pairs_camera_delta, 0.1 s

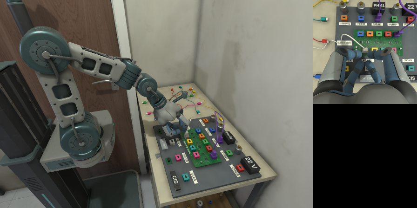R 98 106 695, 52 66 53, -44 75 -49, 20, tips 0 -25 155, 23 0 155, 0 14 152, -15 0 152. Base. Camera 562, -5 -83 -56

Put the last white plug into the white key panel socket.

position x=-2 y=-19 z=+3 rotation rx=-9.5 ry=-17.2 rz=-9.7 grip=+12 thumb thumb_x=+0 thumb_y=-1 thumb_z=+2 index index_x=+3 index_y=+0 index_z=+2 middle middle_x=+0 middle_y=+11 middle_z=+4 ring ring_x=-10 ring_y=+0 ring_z=+4 | base forward=+0 left=+0 turn_left=+0.0
